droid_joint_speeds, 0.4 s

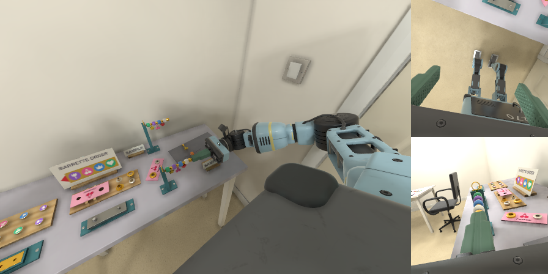R joints 89 68 -95 96 6 55 -124, 468 -226 951, 13 99 0, 99 -13 1, 0. L joints 157 39 -86 112 -47 104 -100, 331 151 1241, 0 0 -100, 0 -100 0, 110. Torso joints 430. Base. Head -37 40. Camera 168 -55 1349, 61 -45 -65, -60 -80 0

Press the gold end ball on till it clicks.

[-0.02, 0.06, 0.01, -0.05, -0.01, 0.11, 0.01, 1.00, 0.01, -0.02, 0.00, -0.01, 0.00, 0.00, 0.01, 0.00, 0.000, 0.000, 0.000, 0.003, 0.00, 0.00]
